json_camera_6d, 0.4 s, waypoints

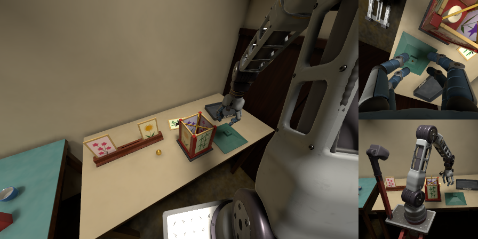R 253 -1 639, -1 73 68, -83 -39 40, 38, tips 18 -26 147, 18 27 147, -18 27 147, -18 -27 147. Base. Head -9 43. Camera 1402, 0 -73 -69
{"arm": {"position": [0.253, -0.001, 0.639], "rotation": [-0.560, 0.562, -0.608, -0.828, -0.391, 0.402], "gripper": 0.038, "thumb": [0.018, -0.026, 0.147], "index": [0.018, 0.027, 0.147], "middle": [-0.018, 0.027, 0.147], "ring": [-0.018, -0.027, 0.147]}, "base": [0.000, 0.000, 0.000], "head": [-0.164, 0.755]}

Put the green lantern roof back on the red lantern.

{"arm": {"position": [0.314, 0.052, 0.741], "rotation": [-0.290, 0.655, -0.698, -0.957, -0.200, 0.211], "gripper": 0.038, "thumb": [0.018, -0.026, 0.147], "index": [0.018, 0.027, 0.147], "middle": [-0.018, 0.027, 0.147], "ring": [-0.018, -0.027, 0.147]}, "base": [0.000, 0.000, 0.000], "head": [-0.165, 0.755]}
